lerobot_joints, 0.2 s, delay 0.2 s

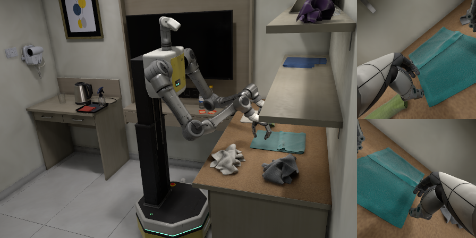R joints 33 16 -47 98 5 -85 57, 643 -41 83, 1 0 -100, 100 2 1, 43, tips 14 21 134, 25 80 136, 6 80 135, -11 81 132. L joints 20 14 -21 104 5 -82 27, 642 192 78, 0 -1 -100, -100 4 0, 43, tips 14 -21 134, 25 -80 135, 6 -80 135, -11 -81 131. Torso joints 805. Base. Camera 884 -1787 887, -37 85 -36, 92 38 -7
{"right_j1.pos": 33.4, "right_j2.pos": 16.0, "right_j3.pos": -47.4, "right_j4.pos": 98.0, "right_j5.pos": 4.9, "right_j6.pos": -84.5, "right_j7.pos": 56.5, "right_grip.pos": 41, "right_thumb_x.pos": 13.8, "right_thumb_y.pos": 21.5, "right_thumb_z.pos": 134.2, "right_index_x.pos": 24.7, "right_index_y.pos": 80.5, "right_index_z.pos": 135.7, "right_middle_x.pos": 6.3, "right_middle_y.pos": 80.3, "right_middle_z.pos": 135.3, "right_ring_x.pos": -11.2, "right_ring_y.pos": 80.7, "right_ring_z.pos": 131.6, "left_j1.pos": 19.8, "left_j2.pos": 13.9, "left_j3.pos": -20.7, "left_j4.pos": 103.9, "left_j5.pos": 4.8, "left_j6.pos": -82.1, "left_j7.pos": 27.1, "left_grip.pos": 41, "left_thumb_x.pos": 13.8, "left_thumb_y.pos": -21.3, "left_thumb_z.pos": 134.0, "left_index_x.pos": 24.7, "left_index_y.pos": -79.7, "left_index_z.pos": 135.2, "left_middle_x.pos": 6.4, "left_middle_y.pos": -80.3, "left_middle_z.pos": 135.2, "left_ring_x.pos": -11.2, "left_ring_y.pos": -80.9, "left_ring_z.pos": 131.4, "t1.pos": 804.6, "forward.pos": 0.0, "left.pos": 0.0, "turn_left.pos": 0.0}

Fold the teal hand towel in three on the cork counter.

{"right_j1.pos": 29.2, "right_j2.pos": 15.7, "right_j3.pos": -49.2, "right_j4.pos": 101.6, "right_j5.pos": 0.9, "right_j6.pos": -86.2, "right_j7.pos": 58.6, "right_grip.pos": 41, "right_thumb_x.pos": 13.6, "right_thumb_y.pos": 21.6, "right_thumb_z.pos": 134.2, "right_index_x.pos": 24.6, "right_index_y.pos": 81.1, "right_index_z.pos": 135.6, "right_middle_x.pos": 6.3, "right_middle_y.pos": 81.0, "right_middle_z.pos": 135.5, "right_ring_x.pos": -11.2, "right_ring_y.pos": 80.8, "right_ring_z.pos": 131.6, "left_j1.pos": 14.6, "left_j2.pos": 13.3, "left_j3.pos": -21.8, "left_j4.pos": 107.9, "left_j5.pos": 1.7, "left_j6.pos": -82.3, "left_j7.pos": 28.5, "left_grip.pos": 41, "left_thumb_x.pos": 13.5, "left_thumb_y.pos": -21.1, "left_thumb_z.pos": 134.1, "left_index_x.pos": 24.8, "left_index_y.pos": -80.2, "left_index_z.pos": 135.2, "left_middle_x.pos": 6.4, "left_middle_y.pos": -80.3, "left_middle_z.pos": 135.3, "left_ring_x.pos": -11.2, "left_ring_y.pos": -81.2, "left_ring_z.pos": 131.3, "t1.pos": 804.7, "forward.pos": 0.0, "left.pos": 0.0, "turn_left.pos": 0.0}
